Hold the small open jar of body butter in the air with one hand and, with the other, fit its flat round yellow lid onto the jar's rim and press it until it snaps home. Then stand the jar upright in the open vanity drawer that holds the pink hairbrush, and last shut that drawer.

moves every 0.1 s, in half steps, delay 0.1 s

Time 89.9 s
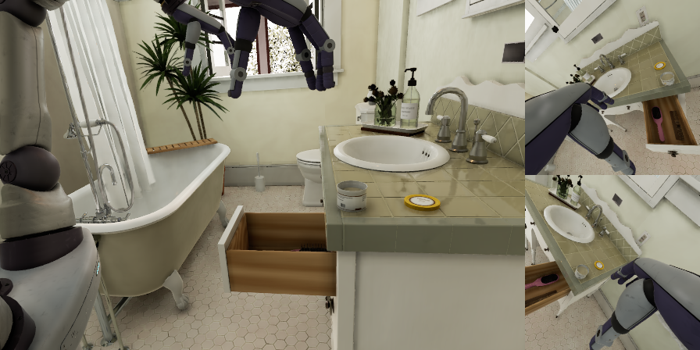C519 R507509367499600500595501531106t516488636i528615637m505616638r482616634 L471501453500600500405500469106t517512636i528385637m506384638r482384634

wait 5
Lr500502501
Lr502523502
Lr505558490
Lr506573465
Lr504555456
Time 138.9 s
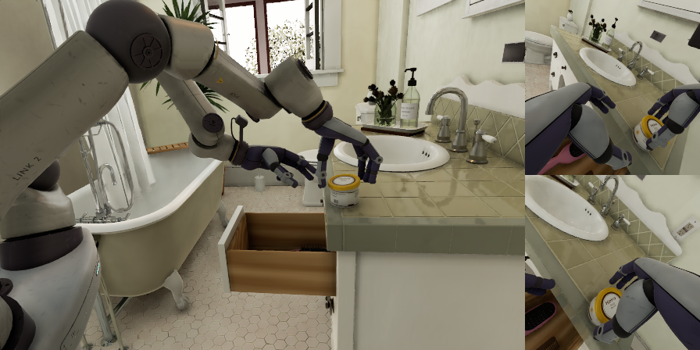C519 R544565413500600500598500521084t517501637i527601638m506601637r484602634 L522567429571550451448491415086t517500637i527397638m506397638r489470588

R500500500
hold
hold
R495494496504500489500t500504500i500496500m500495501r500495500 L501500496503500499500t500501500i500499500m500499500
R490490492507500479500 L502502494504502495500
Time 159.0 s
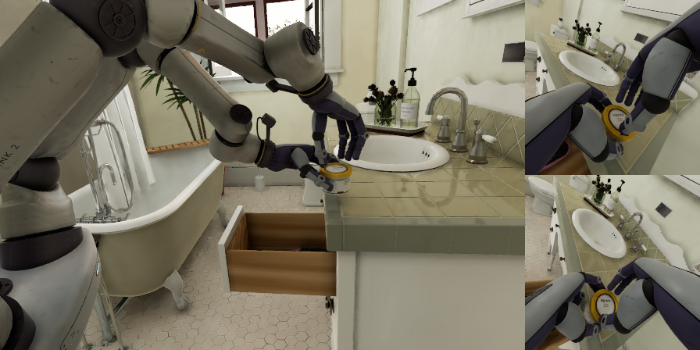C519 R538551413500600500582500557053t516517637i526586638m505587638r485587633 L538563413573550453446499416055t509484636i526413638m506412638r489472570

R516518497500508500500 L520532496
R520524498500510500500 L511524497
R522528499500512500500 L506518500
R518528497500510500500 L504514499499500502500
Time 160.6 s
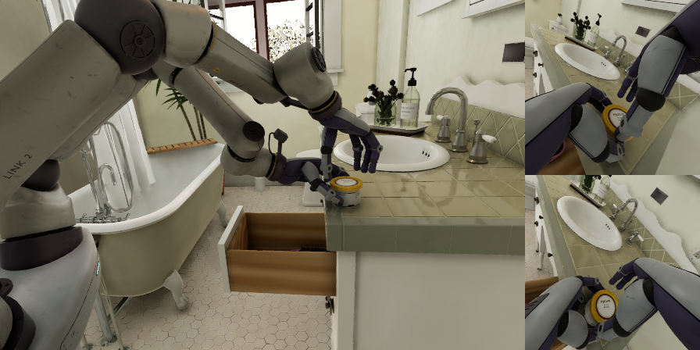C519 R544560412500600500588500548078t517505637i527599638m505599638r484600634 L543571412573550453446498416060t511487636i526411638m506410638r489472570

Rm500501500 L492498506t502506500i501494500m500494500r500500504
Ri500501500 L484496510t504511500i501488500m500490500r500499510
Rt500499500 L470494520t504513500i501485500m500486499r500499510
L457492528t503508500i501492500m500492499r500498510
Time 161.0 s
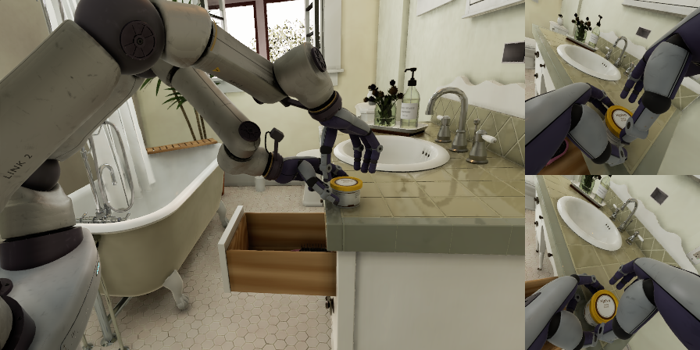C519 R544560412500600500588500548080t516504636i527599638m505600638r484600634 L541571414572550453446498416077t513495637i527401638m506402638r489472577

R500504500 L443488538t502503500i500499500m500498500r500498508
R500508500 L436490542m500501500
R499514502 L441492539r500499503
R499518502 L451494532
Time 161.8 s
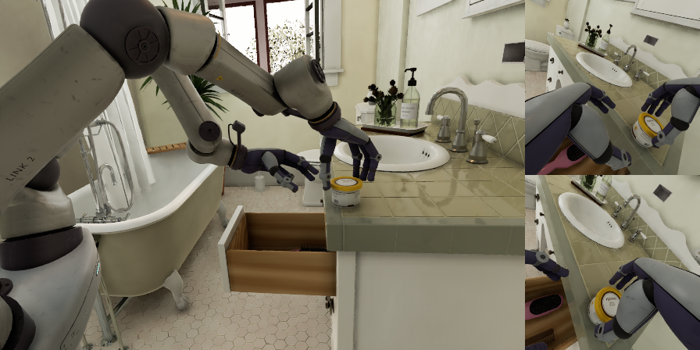C519 R543565412500600500588500548080t516503637i527599638m506600638r484600634 L521568427573550453446498416087t516500637i527397638m506397638r489469588

R500506500
R500502500
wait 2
R501500498t500506500i500496500m500495500r501494500
hold
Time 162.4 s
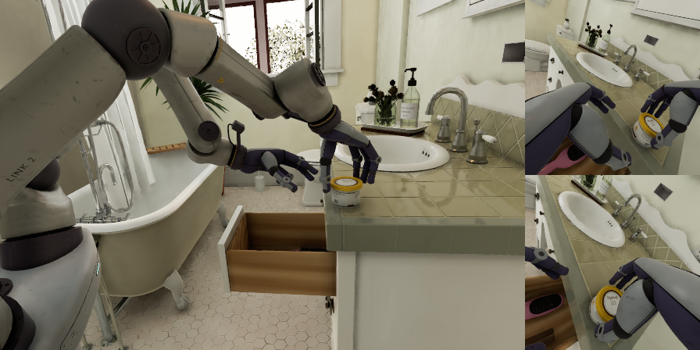C519 R543566412500600500588500548080t516503637i527599638m506600638r484600634 L521568427573550453446498416087t516500637i527397638m505397638r489469588

Rt500505500i500496500m500495500r500495500
Rt500505500i500496500m500495500r500495500
Rt500505500i500496500m500499500r500495500
Rt500499500i500496500m500501500r500495500
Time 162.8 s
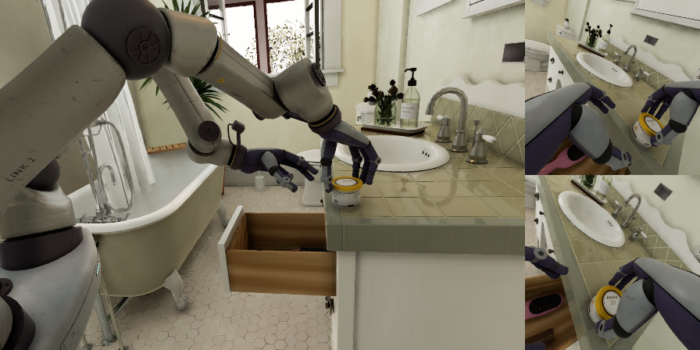C519 R543566412500600500588500548069t516509637i526594638m505595638r484593634 L521568427573550453446498416087t516500637i527397638m506397638r489469588

Rt500499500i500496500r500495500
Rt500502500i500500499m500499500r500499500
Rt501511500i500497500m500497500
Rt501519499i499492500m500494499
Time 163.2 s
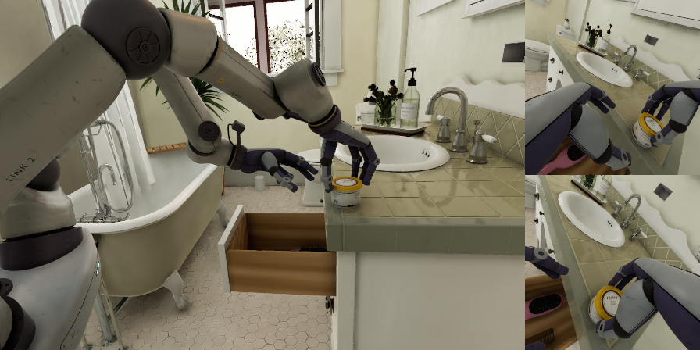C519 R543566412500600500588500548068t516509637i526592638m505595638r485587634 L521568427573550453446498416087t516500637i527397638m505397638r489469588

Rt501522498i499488500m500493499
Ri499488499m500492499
R500496500t501521497i499487498m500491498r500499500
R500490500
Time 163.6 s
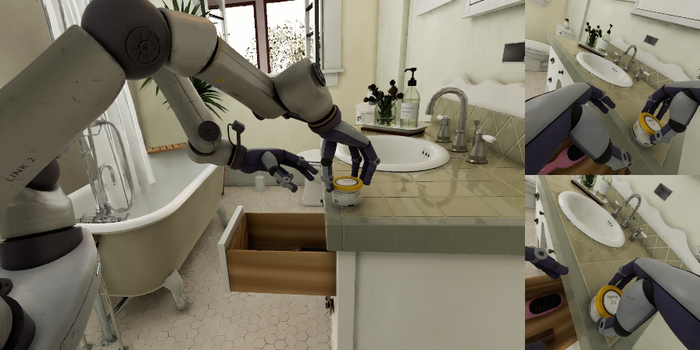C519 R543566412500600500588500548064t517513637i526591638m506595638r485588634 L521568427573550453446498416087t516500637i527397638m505397638r489469588

R500484500i499487499m500491499
R500480500
R500476500
R500476500
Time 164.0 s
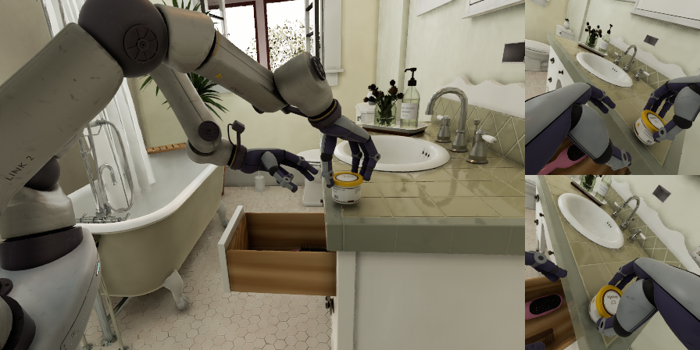C519 R543563412500600500588500548064t517513637i526591638m505595638r485588634 L521568427573550453446498416087t516500637i527397638m506397638r489469588

R500484500
hold
hold
hold
L494500513504502499500
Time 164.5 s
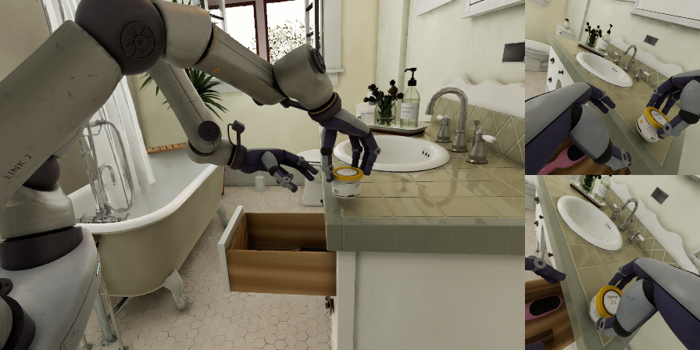C519 R543560412500600500588500548064t517513637i526591638m505595638r485588634 L521568427573550453446498416087t516500637i527397638m505397638r489469588

L487500527507506498500
R494498504 L479500546511508497500
R484498510 L469502561514510496500
R473496517 L460504577516512495500
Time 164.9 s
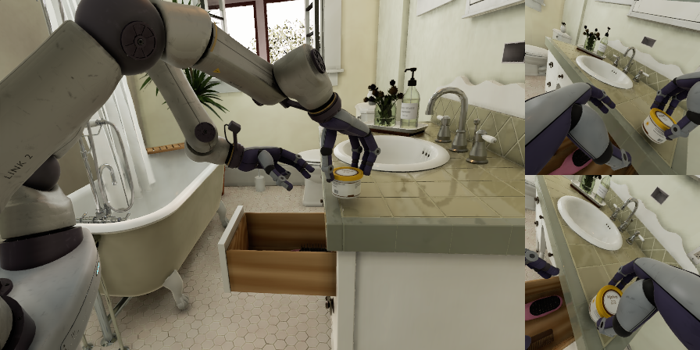C519 R543560412500600500588500548064t517513637i526591638m505595638r485588634 L519568432571552453443503418087t516500637i527397638m505397638r489469588

R463496522 L453506586516514495500
R448496529 L445510589516514495500
R438498534 L442516586515512494500
R430500540 L439522583510510495500
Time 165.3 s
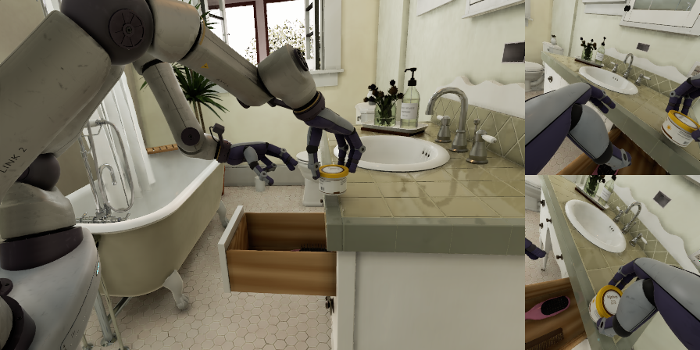C519 R535559417500600500588500548064t517513637i526591638m505595638r485588634 L508569450569555453436515425087t516500637i527397638m506397638r489469588

R426502545 L434528579508510496500
R424506544 L431532574507508498500
R424516544 L429538567504508499500
R427528541 L424548557500508500500
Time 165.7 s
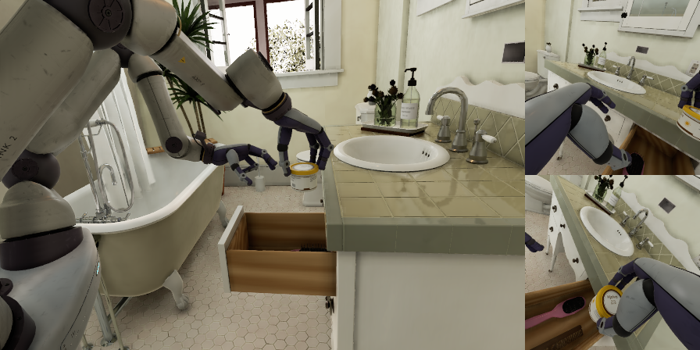C519 R519560426501600500588500548064t517513637i526591638m506595638r485588634 L494575467567557452431522431087t516500637i527397638m505397638r489469588

R437544536 L422556544496508501500
R458564524 L423564529491508501500
R479580512 L424572513489510503500
R492586504499500502500 L430576496484510503500
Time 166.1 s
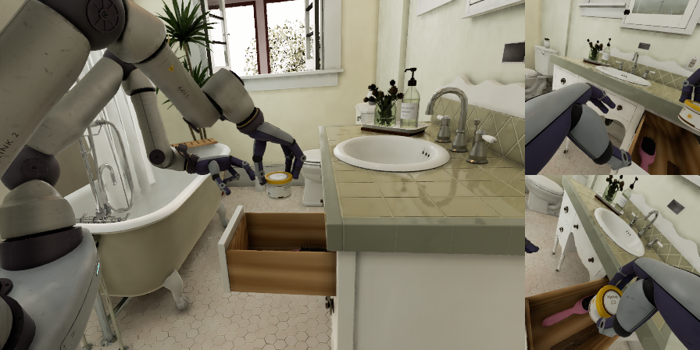C519 R506570434501600499588500548064t517513637i526591638m505595638r485588634 L477587477563556446427520435087t516500637i527397638m505397638r489469588

R497588501 L432578482480512502500
R501582498 L440578463477514499500
R501574498t500521497 L449576450473514498500
R500562500 L460572436472516497500
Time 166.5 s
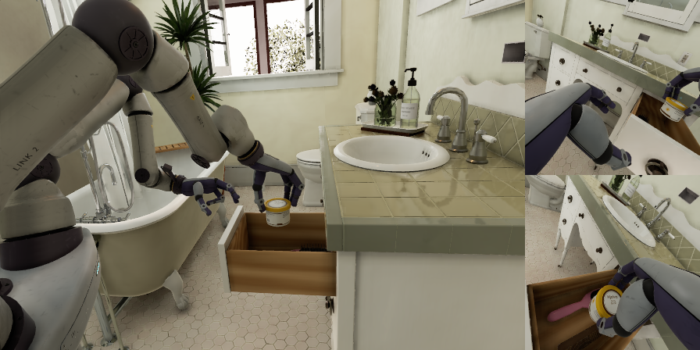C519 R505588434500600499588500548064t517513637i526591638m505595638r485588634 L462603472557548434421511440087t516500637i527397638m505397638r489469588

R500550500 L468564431474516496500
R500536500 L476554431477514494500
R500520500i499487499r500497500 L486542441480512496500
R500508500 L494530456486508498500
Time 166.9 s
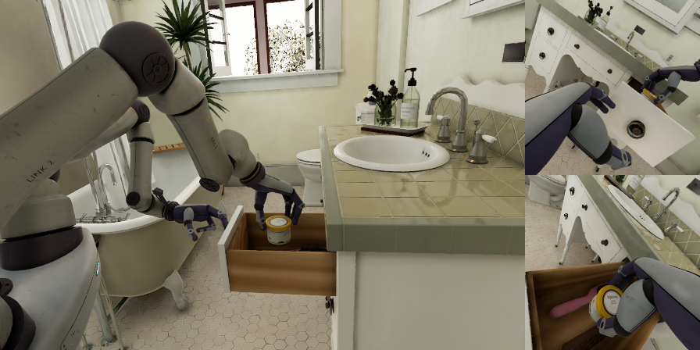C519 R505600434500600499588500547064t516513637i526591638m506595638r485588634 L455617457551531420415503447087t516500637i527397638m506397638r489469588

L496520467492506499500
hold
L499502496
L500500500500500500500
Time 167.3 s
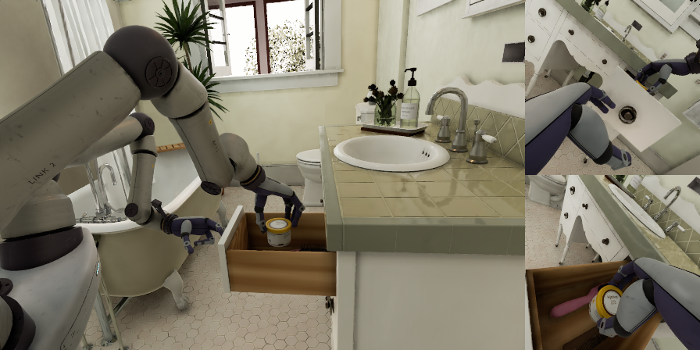C519 R505601434500600499588500548064t516513637i526591638m505595638r485587634 L453621450547525415413500451087t516500637i527397638m505397638r489469588

hold
R500500500
R500504500
R497510501
R495520503
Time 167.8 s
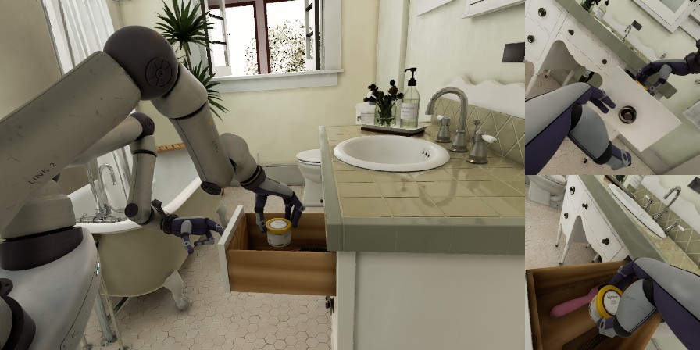C519 R505601434500600499588500547064t516513637i526591638m505595638r485587634 L453621450547525415413500451087t516500637i527397638m506397638r489469588

R493530502
R491542501
R491550501
R493552502
